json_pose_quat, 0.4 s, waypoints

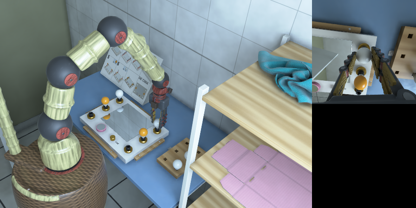R 508 -238 104, 1 0 -100, -24 -97 0, 42. Base. Camera -645 -665 1307, 70 27 -66, 40 -92 5
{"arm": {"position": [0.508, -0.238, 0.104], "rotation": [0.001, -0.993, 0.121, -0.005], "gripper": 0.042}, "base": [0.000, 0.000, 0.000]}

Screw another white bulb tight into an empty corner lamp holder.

{"arm": {"gripper": 0.054}}
